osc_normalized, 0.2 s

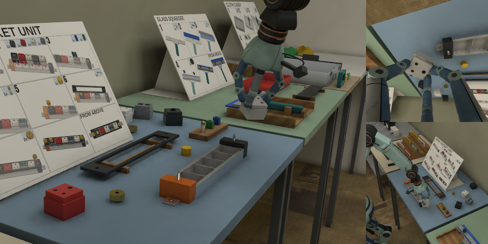R 450 -29 920, 33 -2 -94, 24 97 6, 32, tips 0 -46 147, 11 7 146, -11 7 146. Base. Camera -303 718 1145, 77 -58 -26, -59 -81 6

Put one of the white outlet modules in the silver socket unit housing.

[-0.048, 0.233, -0.005, 0.174, 0.073, -0.483, 0.75, 0.000, 0.000, 0.000, 0.000, 0.000, 0.000, 0.000, 0.000, 0.000, 0.000, 0.000, 0.000]
